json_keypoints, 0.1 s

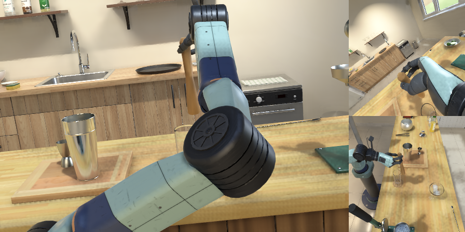R 310 497 355, -60 69 -40, 75 66 0, 19, tips 15 28 124, 29 60 125, 5 62 125, -10 43 56, -22 41 51. Camera 288 -679 469, -3 97 -24, 99 0 -11
{"arm": {"points": [382.0, 414.7, 403.6, 295.1, 484.7, 355.5, 324.0, 510.1, 355.5], "thumb": [15.3, 27.8, 124.4], "index": [28.9, 60.2, 125.3], "middle": [4.7, 62.4, 124.9], "ring": [-9.9, 42.9, 55.9], "little": [-21.7, 41.5, 50.7]}}

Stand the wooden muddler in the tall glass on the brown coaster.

{"arm": {"points": [365.2, 380.2, 404.2, 283.4, 454.5, 356.0, 301.0, 470.1, 355.9], "thumb": [21.5, 67.1, 106.2], "index": [19.6, 38.4, 115.3], "middle": [4.9, 45.7, 116.6], "ring": [-10.0, 43.2, 55.7], "little": [-21.0, 40.6, 51.1]}}
